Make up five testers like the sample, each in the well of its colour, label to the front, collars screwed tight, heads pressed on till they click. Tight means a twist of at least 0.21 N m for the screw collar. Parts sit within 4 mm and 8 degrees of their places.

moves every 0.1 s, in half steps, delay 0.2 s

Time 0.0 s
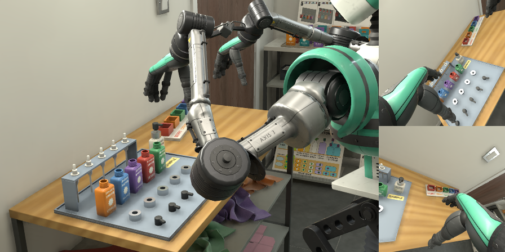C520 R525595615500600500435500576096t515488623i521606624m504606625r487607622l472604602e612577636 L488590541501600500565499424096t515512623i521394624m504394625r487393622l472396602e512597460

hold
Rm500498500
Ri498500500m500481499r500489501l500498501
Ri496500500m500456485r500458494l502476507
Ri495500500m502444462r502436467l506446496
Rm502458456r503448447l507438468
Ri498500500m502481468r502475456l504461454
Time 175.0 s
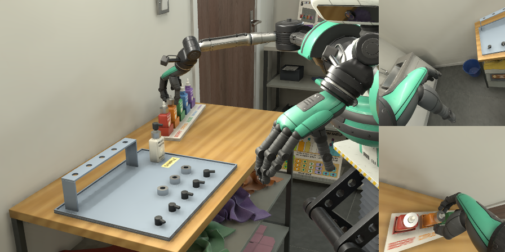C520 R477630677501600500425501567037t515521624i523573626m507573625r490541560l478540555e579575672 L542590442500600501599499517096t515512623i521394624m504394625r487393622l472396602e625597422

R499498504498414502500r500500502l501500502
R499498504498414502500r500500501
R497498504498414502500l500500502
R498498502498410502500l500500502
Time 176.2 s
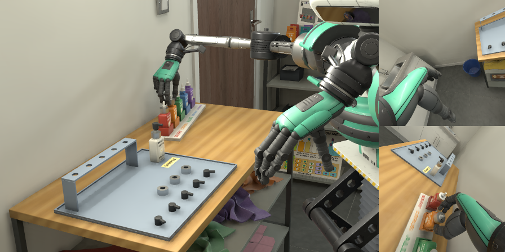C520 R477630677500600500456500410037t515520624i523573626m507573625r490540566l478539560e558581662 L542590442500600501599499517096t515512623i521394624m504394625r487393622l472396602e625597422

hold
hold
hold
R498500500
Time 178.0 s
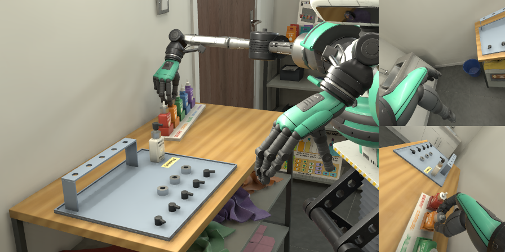C520 R477630677500600500456500410024t515525625i524563626m506567626r490540566l478539560e556581662 L542590442500600501598499517096t515512623i521394624m504394625r487393622l472396602e625597422

R502500500502600502500t501509498i499496499r500500497l501500498
R502500498500600502500t501510498i499495499m499494498l501501498
R502500498498592502500t501512497i499494498m499493497r500500497l501501498
R500500498500586502500t502514496i499493498m500492497r500500497l500500498
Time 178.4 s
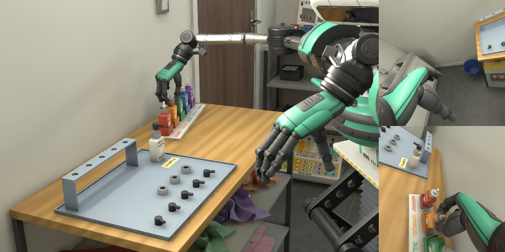C520 R477630678501600501416501446023t515527624i524564626m507566626r490540562l479539556e575577671 L542590442500600501599499517096t515512623i521394624m504394625r487393622l472396602e625597422

R500500498500584502500m500492497l500500498
R500500498500584502500r500501497l500500498
R500500498500588500500l500501498
R500500500502596500500
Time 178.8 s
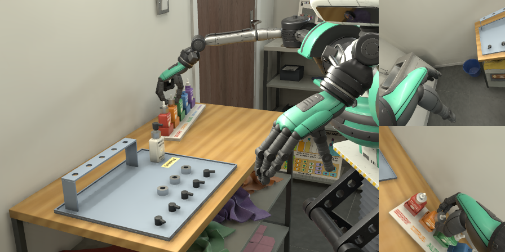C520 R477630677501600500400501508022t515528624i524564625m506566625r490540559l479540554e585572673 L542590442500600501598499517096t515512623i521394624m504394625r487393622l472396602e625597422

R500500500502604500500
R500500500502608500500r500501499l500501499
R500500500500612500500
R500500500500614500500e407540464
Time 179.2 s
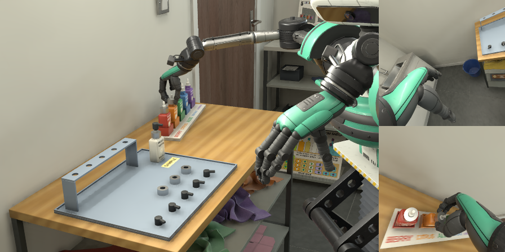C520 R477630677500600499428500570022t515528624i524564625m506566625r490541557l478541552e580574672 L542590442500600501599499517096t515512623i521394624m504394625r487393622l472396602e625597422

R500500498500614498500t503514496r499501499
R498498498501612496500
R501500496501588496500
R503500496500546498500
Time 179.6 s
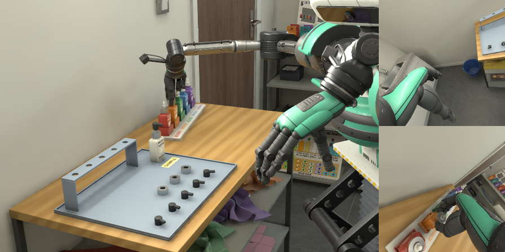C520 R477630678498600499502501600022t515528624i524564625m506566625r490542556l478542551e563582665 L542590442500600501599499517096t515512623i521394624m504394625r487393622l472396602e625597422

hold
hold
R500498498
hold
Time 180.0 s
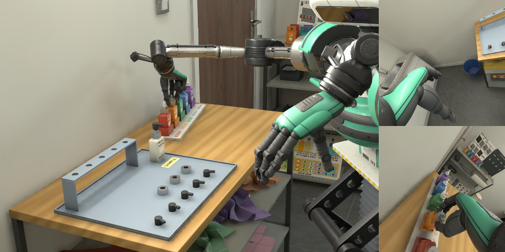C520 R477630677499600500541501591022t516528624i524564625m506566625r490542556l478542551e553586658 L542590442500600501599499517096t515512623i521394624m504394625r487393622l472396602e625597422

hold
hold
R502498500500498500500t501507499i499496499m500496499
R502498500500494500500t499500500i500499500m500499500
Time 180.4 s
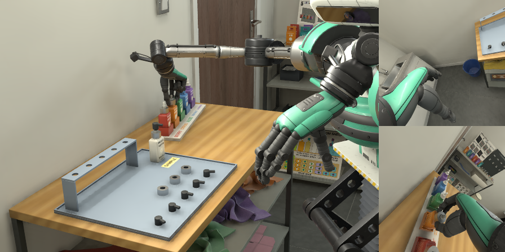C520 R477630677500600500541500591022t516528624i524564625m506566625r490542556l478542551e552586658 L542590442500600501599499517096t515512623i521394624m504394625r487393622l472396602e625597422

R500498500500476500500t500499500i500501500m500501500
R500498500500454500500t500499500i500502500m500502500
R502500500500424500500t500499500i500503500m500503500
R500500500500400500500t500498500i500503500m500503500
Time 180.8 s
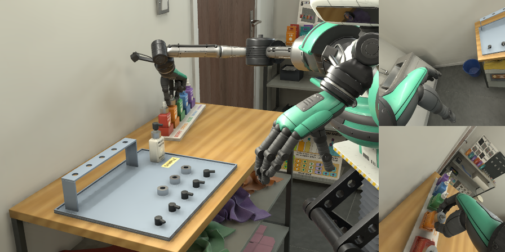C520 R477630677499600500534500594024t515526625i524565626m506566626r490542556l478542551e554585660 L542590442500600501599499517096t515512623i521394624m504394625r487393622l472396602e625597422

R502500500500390500500t500494500i500508500m500505500r500500503l500499503
R500498500498388500500t500495500i500506500r500499504
R500498500498386500500r500498507l501498506
R500498500498388500500t499499500
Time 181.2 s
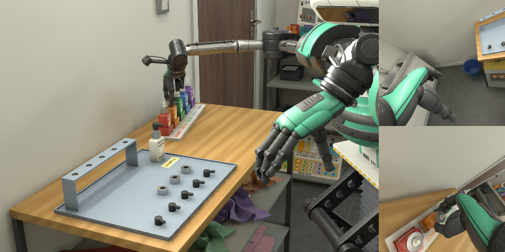C520 R477630677500600500469500595031t516524625i524569626m506570626r490542556l478541551e570580669 L542590442500600501599499517096t515512623i521394624m504394625r487393622l472396602e625597422

R500498500498398502500r500500504l500500503
R500498502498408502500r500500502l500500502
R500500502500412502500r500500502l500500502
R499498504500414502500
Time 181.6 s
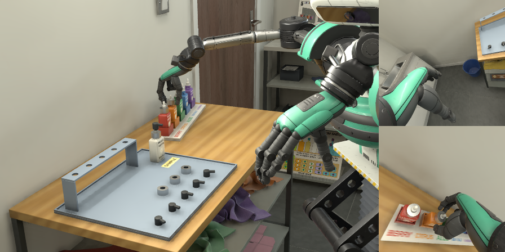C520 R477630677502600500410501544038t515520625i524573626m506573626r490540563l478540557e583572672 L542590442500600501598499517096t515512623i521394624m504394625r487393622l472396602e625597422

R497498504498416502500r500500502
R498498502498412502500
R498500502498408500500
R498500500498406500500
